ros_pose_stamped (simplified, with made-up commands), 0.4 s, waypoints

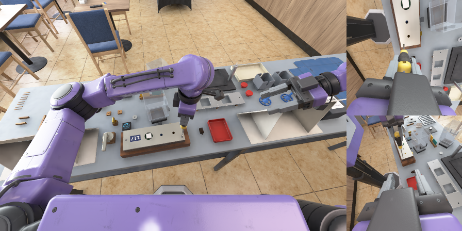R 399 -316 324, 0 82 -57, 100 -1 0, 56. L 386 -42 250, 1 5 -100, 99 -17 1, 32. Base. Head 0 57. Camera 119 0 680, 54 0 -84, 0 -100 0
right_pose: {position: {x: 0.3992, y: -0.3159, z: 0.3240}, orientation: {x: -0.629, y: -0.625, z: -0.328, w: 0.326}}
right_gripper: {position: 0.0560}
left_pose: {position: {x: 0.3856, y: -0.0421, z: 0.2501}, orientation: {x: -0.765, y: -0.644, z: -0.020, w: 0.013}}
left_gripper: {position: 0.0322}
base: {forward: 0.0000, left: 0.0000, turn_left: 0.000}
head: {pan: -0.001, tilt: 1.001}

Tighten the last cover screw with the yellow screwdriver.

right_pose: {position: {x: 0.3995, y: -0.3157, z: 0.3235}, orientation: {x: -0.629, y: -0.625, z: -0.327, w: 0.327}}
left_pose: {position: {x: 0.3864, y: -0.0421, z: 0.2470}, orientation: {x: -0.819, y: -0.573, z: -0.018, w: 0.008}}
left_gripper: {position: 0.0000}
base: {forward: 0.0000, left: -0.0001, turn_left: 0.000}
head: {pan: 0.000, tilt: 0.999}
